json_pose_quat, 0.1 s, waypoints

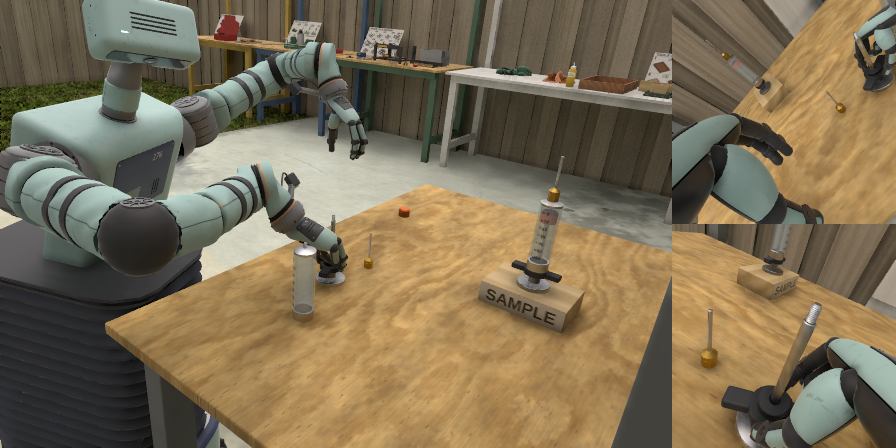R 554 -20 37, 14 43 -89, 95 -31 0, 22, tips 13 13 104, 12 59 105, 5 38 53. L 503 224 184, -1 0 -100, -89 45 1, 54, tips 13 -4 105, 20 -71 106, 5 -71 105. Base. Camera 769 -837 480, -23 89 -39, 96 27 5
{"right": {"position": [0.554, -0.020, 0.037], "rotation": [0.138, -0.788, -0.570, -0.188], "gripper": 0.022, "thumb": [0.013, 0.013, 0.104], "index": [0.012, 0.059, 0.105], "middle": [0.005, 0.038, 0.053]}, "left": {"position": [0.503, 0.224, 0.184], "rotation": [0.005, 0.524, -0.852, -0.001], "gripper": 0.054, "thumb": [0.013, -0.004, 0.105], "index": [0.020, -0.071, 0.106], "middle": [0.005, -0.071, 0.105]}, "base": [0.000, 0.000, 0.000]}

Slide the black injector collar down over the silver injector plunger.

{"right": {"position": [0.517, -0.005, 0.037], "rotation": [0.143, -0.773, -0.591, -0.184], "gripper": 0.008, "thumb": [0.013, 0.021, 0.103], "index": [0.014, 0.051, 0.104]}, "left": {"position": [0.553, 0.278, 0.141], "rotation": [0.001, 0.597, -0.802, 0.000], "gripper": 0.050, "thumb": [0.013, -0.006, 0.105], "index": [0.020, -0.069, 0.106], "middle": [0.005, -0.069, 0.105]}}
